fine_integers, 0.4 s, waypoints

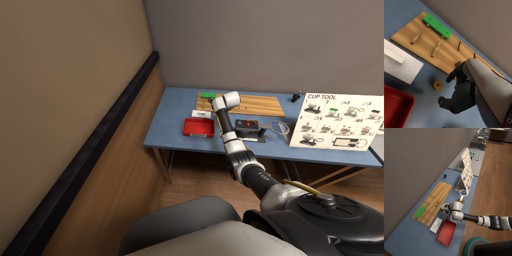R 614 -373 63, 0 -1 -100, 90 -43 0, 22, tips 15 21 124, 15 73 125, 6 44 69, -10 40 61, -22 40 55. Base. Head -15 50. Camera 68 -25 663, 62 -16 -77, -26 -97 0
61404,-37304,6306,26505,16758,-60,2206,1529,2142,12422,1549,7287,12535,603,4409,6891,-983,4042,6130,-2167,3976,5527,0,0,0,-2629,8723

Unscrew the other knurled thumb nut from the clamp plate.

47130,-34773,14720,29745,10068,-73,2183,1537,2161,12425,1551,7307,12532,603,4405,7350,-979,4038,6518,-2067,3875,5927,-24,-15,-3,-2629,8723
